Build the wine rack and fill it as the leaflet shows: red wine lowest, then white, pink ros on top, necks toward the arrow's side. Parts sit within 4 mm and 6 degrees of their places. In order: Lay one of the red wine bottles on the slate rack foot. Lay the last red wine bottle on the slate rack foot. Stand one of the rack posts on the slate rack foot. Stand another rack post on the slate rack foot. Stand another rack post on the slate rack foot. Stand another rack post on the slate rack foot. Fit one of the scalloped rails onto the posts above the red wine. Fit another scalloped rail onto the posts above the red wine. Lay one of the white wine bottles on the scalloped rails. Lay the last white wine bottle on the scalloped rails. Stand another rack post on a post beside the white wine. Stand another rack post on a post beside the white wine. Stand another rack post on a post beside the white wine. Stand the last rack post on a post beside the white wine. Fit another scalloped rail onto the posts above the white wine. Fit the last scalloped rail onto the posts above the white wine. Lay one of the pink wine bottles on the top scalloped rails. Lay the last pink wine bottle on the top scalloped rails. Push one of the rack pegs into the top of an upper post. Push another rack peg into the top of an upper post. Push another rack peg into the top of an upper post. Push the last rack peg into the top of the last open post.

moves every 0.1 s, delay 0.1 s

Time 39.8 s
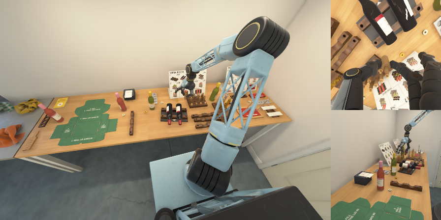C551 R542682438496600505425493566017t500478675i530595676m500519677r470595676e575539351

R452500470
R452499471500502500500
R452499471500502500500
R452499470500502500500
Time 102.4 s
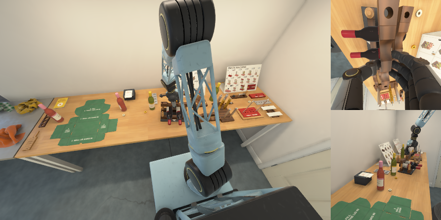C551 R517684414523596516502483599023t500476675i530520678m500522678r470520678e508524334

Ri500490497
Rt500521492r500490497
hold
hold
hold
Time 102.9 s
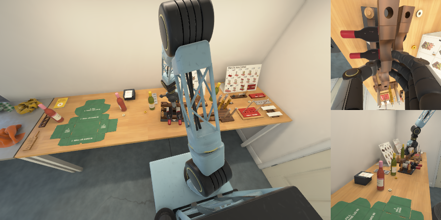C551 R517684414523596516502483599023t500476675i530520678m500522678r470520678e508525335

hold
R500504491501502499500
R499509482
R498512476502502498500
R499514477502502498500
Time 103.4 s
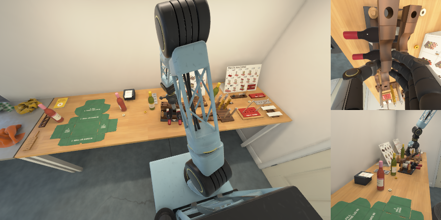C551 R517687409524596517504482598023t500476675i530520678m500522678r470520678e506525334

R499514485
R499514494500501499500
R500512499
R501510499
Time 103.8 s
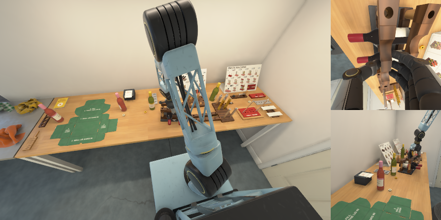C551 R516693404526595518505480598023t500476675i530520678m500522678r470520678e499527333

hold
R500501500
hold
hold
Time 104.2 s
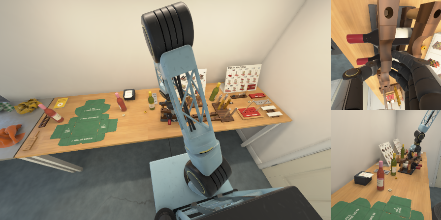C551 R516695404526595517505480598023t500476675i530520678m500522678r470520678e497529335

R500504500
R501509500
R500508500
R500503500
